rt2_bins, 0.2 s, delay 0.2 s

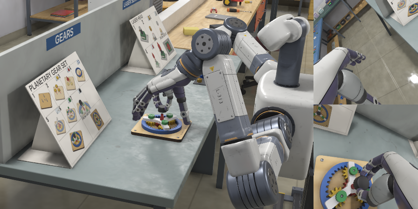R 490 -202 95, 0 0 -100, 86 -50 0, 25, tips 16 25 124, 24 65 125, 6 65 125, -10 42 56, -22 42 51. L 322 458 338, 0 0 -100, -100 0 0, 96, tips 15 12 123, 21 -106 124, 4 -106 125, -13 -107 122, -28 -104 102. Camera 42 1581 828, 24 -90 -37, -96 -27 5

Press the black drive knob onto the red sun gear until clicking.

0 128 128 126 128 128 128 228 128 128 128 128 128 128 128 128 128 128 128 128 128 128 128 128 128 128 128 128 128 0 128 128 128 128 128 128 128 128 128 128 128 128 128 128 128
